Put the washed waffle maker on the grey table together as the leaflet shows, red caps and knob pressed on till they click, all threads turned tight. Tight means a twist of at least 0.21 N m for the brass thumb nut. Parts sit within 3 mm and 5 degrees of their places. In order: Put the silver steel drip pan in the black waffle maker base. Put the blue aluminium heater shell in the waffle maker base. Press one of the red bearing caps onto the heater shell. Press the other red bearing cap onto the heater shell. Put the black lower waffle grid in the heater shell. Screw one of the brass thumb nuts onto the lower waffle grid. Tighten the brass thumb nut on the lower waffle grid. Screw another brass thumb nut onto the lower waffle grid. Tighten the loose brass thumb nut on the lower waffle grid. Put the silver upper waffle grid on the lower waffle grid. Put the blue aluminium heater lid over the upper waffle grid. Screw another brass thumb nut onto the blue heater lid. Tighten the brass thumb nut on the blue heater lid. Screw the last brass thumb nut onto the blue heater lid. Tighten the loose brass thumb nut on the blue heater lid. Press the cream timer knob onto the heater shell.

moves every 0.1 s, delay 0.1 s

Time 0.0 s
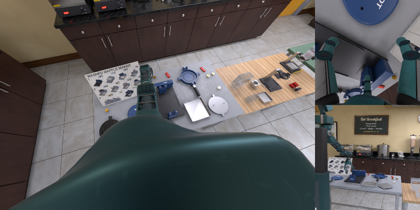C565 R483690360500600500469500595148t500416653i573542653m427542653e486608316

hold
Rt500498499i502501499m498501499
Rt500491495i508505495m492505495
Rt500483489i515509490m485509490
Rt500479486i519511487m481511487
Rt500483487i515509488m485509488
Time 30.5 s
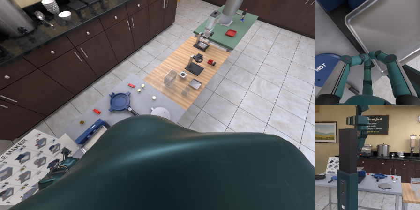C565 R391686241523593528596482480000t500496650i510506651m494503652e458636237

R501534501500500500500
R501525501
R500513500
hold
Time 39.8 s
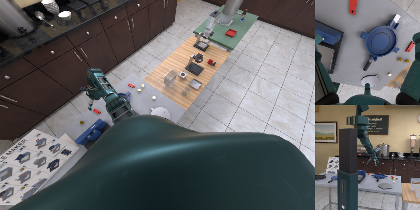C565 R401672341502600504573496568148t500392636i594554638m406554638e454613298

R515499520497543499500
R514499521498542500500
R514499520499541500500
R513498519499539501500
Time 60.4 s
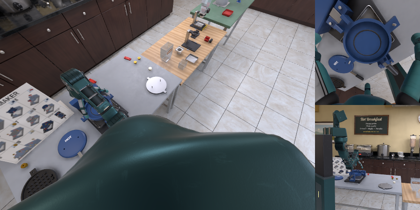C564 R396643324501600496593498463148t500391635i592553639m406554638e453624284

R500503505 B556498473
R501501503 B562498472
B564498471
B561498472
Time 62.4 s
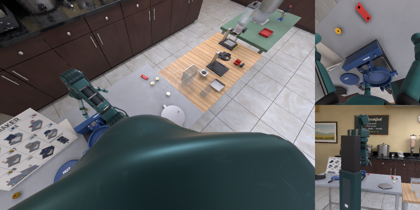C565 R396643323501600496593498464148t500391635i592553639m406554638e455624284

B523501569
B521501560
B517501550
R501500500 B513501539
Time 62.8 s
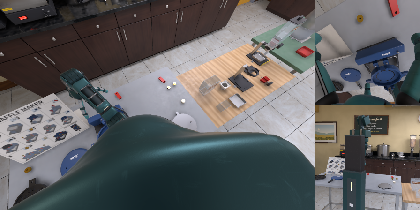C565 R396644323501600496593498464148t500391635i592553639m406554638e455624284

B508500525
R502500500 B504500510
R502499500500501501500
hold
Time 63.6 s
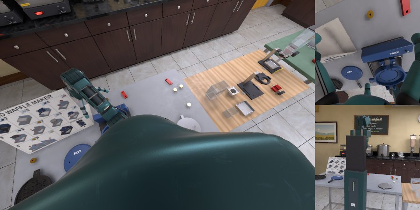C565 R397644323501600496593498463148t500391635i592553639m406554638e453624284

R500500500
hold
hold
R510502505500502500500t500507506i495497503m505497503
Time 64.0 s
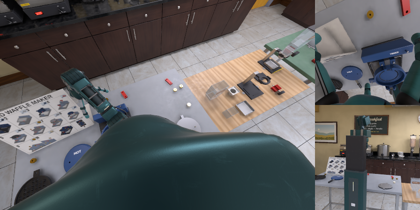C565 R397644323501600496593498463148t500391635i592553639m406554638e453624284

R522504511500505500500t500512510i490494507m510494507
R535506518500508500500t500513510i489494508m511494508
R543508523500510500500t500512508i491495507m510494507
R549510526501512500500t500510507i490494508m510494508
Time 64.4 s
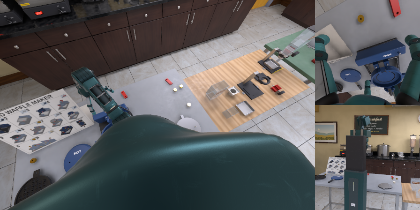C565 R407646329500600496590498456148t500403645i583548645m415549644e458626285

R549510526501512500500t500509505i490494506m511494507
R549510525501512499500t500508505i489494505m510494506
R549510526500512499500t500508503i489494502m511494503
R550510526500512499500t500507502i491495501m509495501
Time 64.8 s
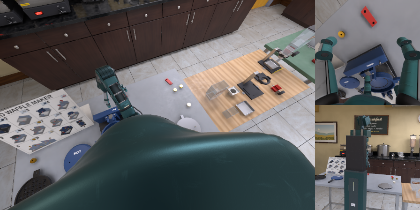C565 R428650340499600497580499440148t500414652i572542652m427542652e469631286

R550510526501511500500t500507500i489494500m511494500
R549510525501511500500t500506500i490494500m510494500
R549511526501512499500t500507500i490494500m510494500
R549511526501512499500t500509500i496497500m509495500
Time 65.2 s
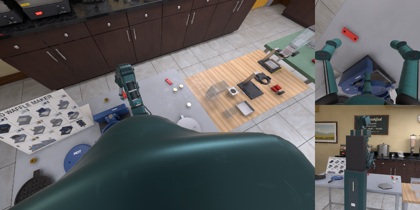C565 R449654351498600497569499428126t500423653i559534652m440535653e480633288

R549511526501512499500t500509500i495497500m504498500
R549511526501512499500t500509500m504498500
R549511526501512499500t500509500
R549511526501511499500t500501500i493496500m507496500
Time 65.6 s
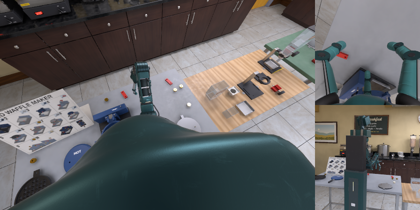C565 R469659363499600498555499416110t500434653i554531652m446531653e488632291

R549512526501511499500t500513500i477487498m523487498
R549512525501512500500t500501500i500500501m499500500
R549513525501512500500t500502499i506503500
R548513525501512499500
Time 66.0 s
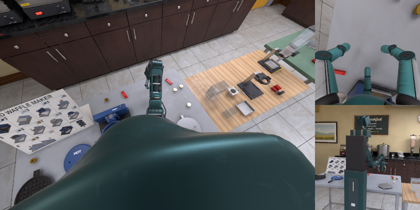C565 R490664374499600499540499408088t500442653i543525653m457525653e496629296

R548514525501511499500
R546516525501511499500
R542517523501510499500
R531516517501508499500
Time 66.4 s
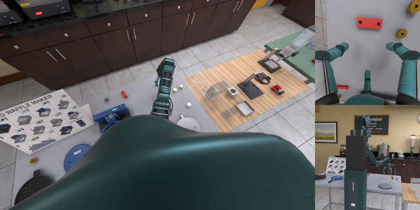C565 R510671385499600499524499403103t500440652i552530652m448530653e504623303

R519514510501505499500
R509508504
hold
hold
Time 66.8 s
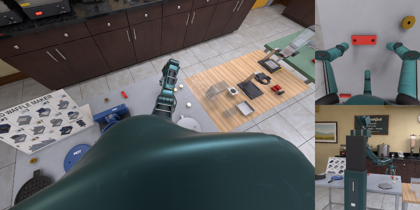C565 R518676389500600499518499402104t500440652i552530652m448530653e508619307

R499500500
hold
hold
hold
R499507505501500500500
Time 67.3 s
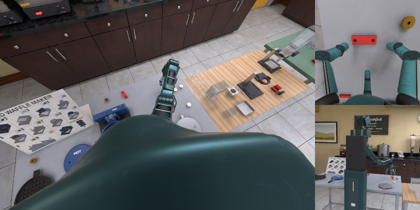C565 R517675389500600500518500402104t500440652i552530652m448530653e508619307

R499514509
R500517509
R500517505
R500514502
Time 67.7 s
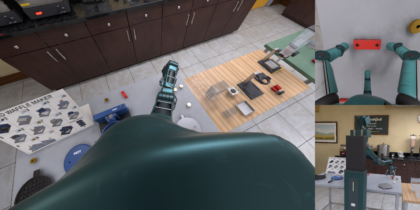C565 R517681392500600500518500402104t500440652i552530652m448530653e508616310

R500511500
hold
hold
R500500500
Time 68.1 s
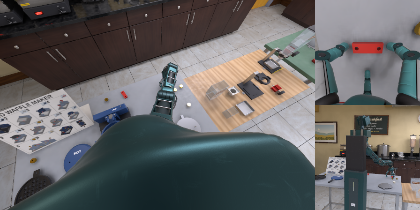C565 R517685392500600500518500402104t500440652i552530652m448530653e508614311

hold
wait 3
R500500500500501500500t500507500i495497500m505497500
Rt500513500i490494500m510494500
Ri489494500m510494500
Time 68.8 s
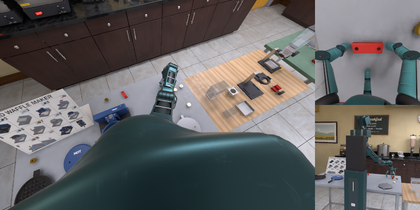C565 R517685392500600501517501402098t500443652i550529652m450529653e508615311

Rt500509500i489494500m510494500
Rt500505500i494496500m510494500
Rt500498500i501500500m510494500
Rm510494500
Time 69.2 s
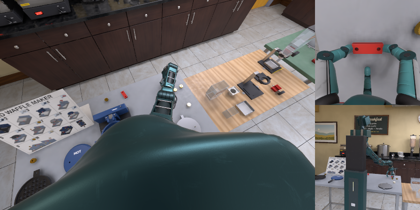C565 R517685392500600501517501402078t500451652i543525653m462522653e508615311

R499499500t500508499i490494499m507496498
R499492500500499500500t500524495i471484492m521488491
R498484499t500536489i457475482m533481481
R492475492500497500500t500538487i454474478m532481480
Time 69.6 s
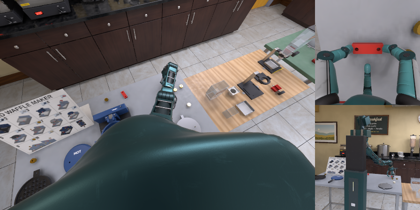C565 R517683392500600501518501402064t500453652i541524652m478513648e508615310

R484470483500493500500t500541485i452472475m522488486
R475470475500490500500m506496499
R468473469499487500500t500540486m498501506
R464477465499486500500
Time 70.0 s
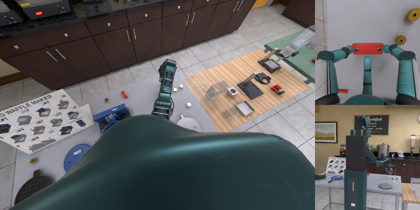C565 R509671384500600501529501404048t500454652i541524652m503498634e505623303

R463480465499485500500m498501502
R463482464499485500500m501499499
R463483464499485500500
R462485463499485501500
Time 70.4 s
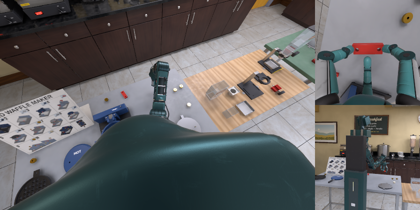C565 R494662369501600502548501412047t500454652i542524652m501499638e500631294

R462486463499484501500
R462487463498484500500
R461487464498484500500
R461488464499485500500
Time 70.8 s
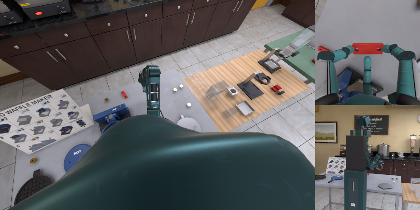C565 R479656353500600501567501426047t500454652i542524652m502499637e494636286

R461489463499485500500
R461490462499484501500
R460490462499484501500
R461491463499484500500
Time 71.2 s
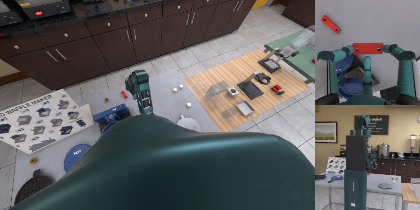C565 R463651337500600501582501442047t500454652i542524652m502499637e489638280

R461492463499484500500
R460493463499484501500t500539486i451473476
R460493463499485501500i451473476
R460494463500485501500i451473476
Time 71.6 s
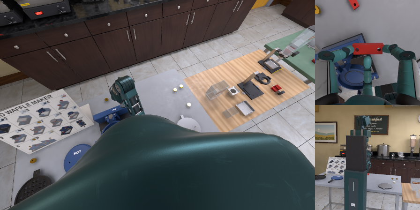C565 R446648321500600501593500463047t500454652i542524652m502499637e483639275

R460496463500484501500i451474476
R462500464499485500500i451474476
R466503467499486500500i451474476
R476508475499490500500i451474476
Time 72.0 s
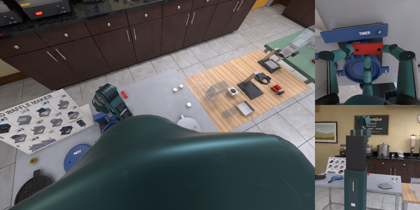C565 R430647305500600501599500484047t500454652i542524652m502499637e476640270

R486510485499493501500i451474476
R494507493i451474476
Ri451474476
Ri451474476
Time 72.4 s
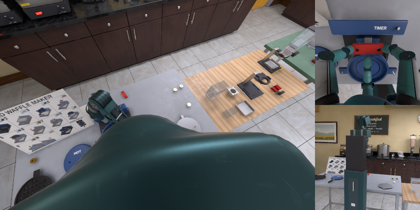C565 R425650299500600500600500493047t500454652i542524652m502499637e475640266

Ri451474476
Ri451474476
R500500500i451474476
Ri451474476
Ri451474476
Ri451474476
Ri451474476
R500501500i451474476
R500507500502501500500i451475476
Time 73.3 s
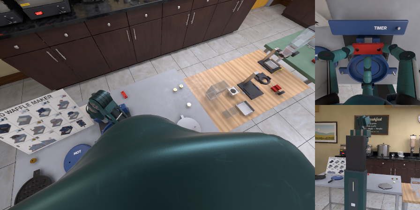C565 R425650299499600500600501493047t500454652i542524652m502499637e475640266

R500514500503502500500i451475476
R500514500502501500500i451475476
R500511500i451475476
R500509500i451475476
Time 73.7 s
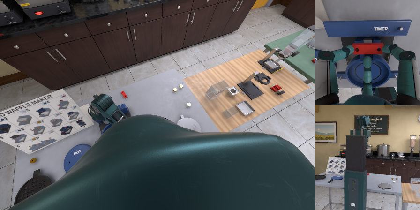C565 R425655300500600503600501491047t500454652i542524652m502499637e478642263

R500508500i451475475
R500504500i451475475
Ri451475476
Ri450475476
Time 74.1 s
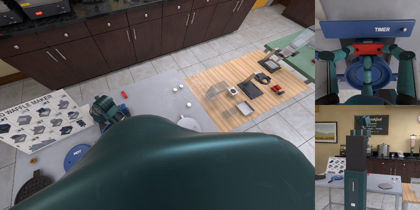C565 R425658300500600503600501491047t500454652i542524652m502499637e480642262

Ri450475475
Ri450475475
R500504500i450475475
R500507500i450475475
R500509500i450475475
R501510500i450475476
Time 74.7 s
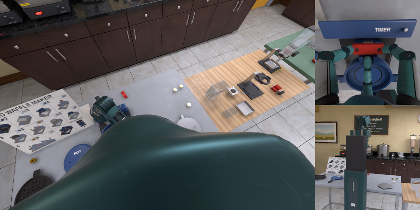C565 R425659300499600503600501491047t500455652i542524652m502499637e480643261

R501510500i450476476
R500509500i450476476
R500506500
R500503500
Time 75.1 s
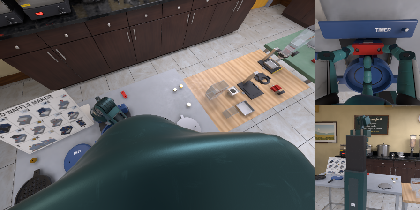C565 R424659300498600505600502491047t500455652i542524652m502499637e481643261

R500501500
R500500500
hold
R500500500
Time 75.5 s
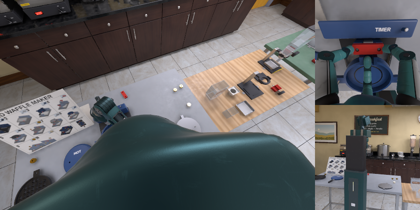C565 R425659299499600504600501491047t500455652i542524652m502499637e481643261

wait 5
Rt500521495i473484493
Rt500501500i500500501
Rt500499500i501500500m499501500
R500499500t500499500i501500500
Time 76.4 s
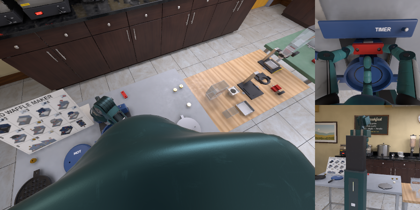C565 R425659299499600503600501491049t500454652i543525653m502499637e480643261

R500490501t500499500i501500500m497502501
R500479502500499500500t500498500i501501500m495503502
R498475507501495501500t500492500i506504499m481511509
R494478513501488502500t500487501i511506500m467519513
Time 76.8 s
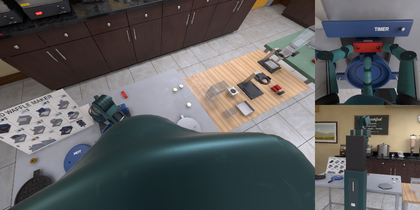C565 R425655300499600503600501492050t500452652i545526653m499500638e478642263

R485483526502479505500t500485501i513507500m459524512
R477488538504473508500t500491500i508505500m464521507
R473492544506471510500t500497500i502501500
R471494546508471510500t500502500i498499500m488507501
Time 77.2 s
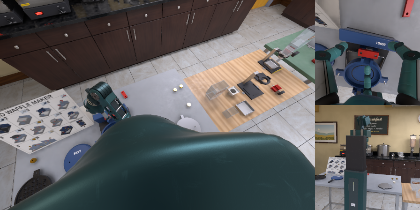C565 R419647310491599506598508519099t500436653i556533653m461523652e472637274

R471496547510472509500t500504500i497498500m495503500
R473499548512473508500t500503500i496498500m497502500
R477505549515472504500
R481510550518470500500
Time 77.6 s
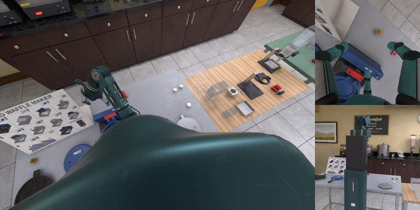C565 R406645330475596511580514559105t500439653i554531653m449530653e466628288

R489514549521468495500
R496517547523465491500
R502517541523464488500
R505516536523464487500
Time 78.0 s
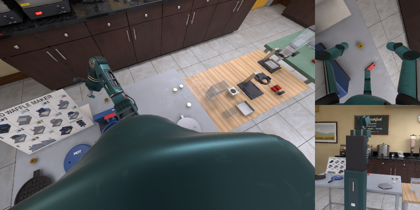C565 R400651351471592526544489589104t500440653i553530653m448530653e460616300

R508515530521463485500
R510514526518462484500
R511511521514462483500
R512511516512461482500
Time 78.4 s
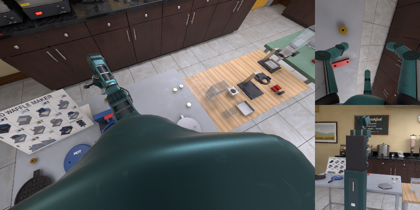C565 R403657365471588537488458590104t500440653i553530653m448530653e455606305

R513510511509460482500
R515510505505460481500
R519509499501461481500
R522509495499461480500
